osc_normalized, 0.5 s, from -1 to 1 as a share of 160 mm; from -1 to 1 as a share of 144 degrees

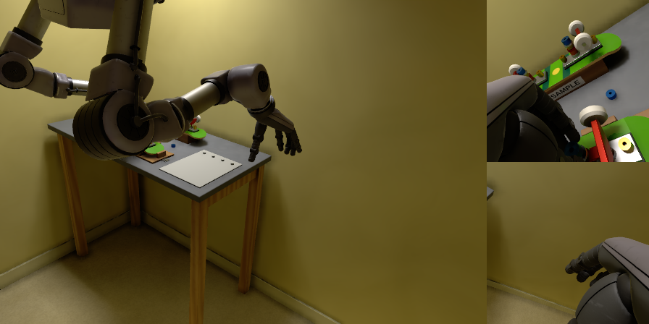R 307 -329 1006, 0 0 -100, 100 0 0, 96, tips 15 -12 123, 26 105 124, 5 106 125, -16 106 122, -40 102 103. L 244 306 880, 0 0 -100, -90 -43 0, 13, tips 14 -31 125, 22 -60 126, 5 -58 126, -11 -40 66, -27 -38 59. Base. Camera -280 -875 1348, 61 67 -43, 76 -64 8

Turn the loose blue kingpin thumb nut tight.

[0.000, 0.000, 0.000, 0.000, 0.000, 0.000, -1.00, 0.000, 0.000, 0.000, 0.000, 0.000, 0.000, 0.000, 0.000, 0.000, 0.000, 0.000, 0.000, 0.000, 0.000, 0.000, -0.008, 0.001, -0.004, 0.003, 0.001, -0.377, 1.00, 0.010, -0.096, -0.024, -0.004, 0.043, -0.010, 0.000, 0.014, -0.017, 0.001, 0.002, -0.018, 0.002, 0.000, -0.015, 0.000, 0.000, 0.000]
